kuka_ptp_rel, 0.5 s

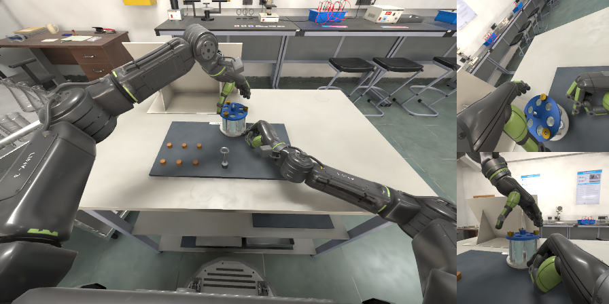R joints 51 45 -70 119 -10 -44 112, 533 -38 891, 48 66 -58, 84 -14 53, 0, tips 21 44 81, 17 46 124, 6 43 74, -10 41 66, -22 39 60. L joints 93 18 -75 72 81 -70 12, 598 2 971, -1 -1 -100, -74 67 0, 96, tips 15 25 116, 21 -116 118, 4 -116 119, -12 -117 116, -29 -114 96. Torso joints 308. Base. Head 2 48. Camera 102 2 1275, 67 3 -75, 4 -100 0

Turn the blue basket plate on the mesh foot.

R: GRIP(0.3)
L: PTP_REL {A1 -0.78, A2 -0.07, A3 0.22, A4 -0.51, A5 0.52, A6 0.45, A7 -2.16}
L: SET_thumb({thumb_x -0.1, thumb_y -1.2, thumb_z 0.0})
L: SET_index({index_x 0.1, index_y -0.9, index_z 0.7})
L: SET_middle({middle_x 0.1, middle_y -1.0, middle_z -0.2})
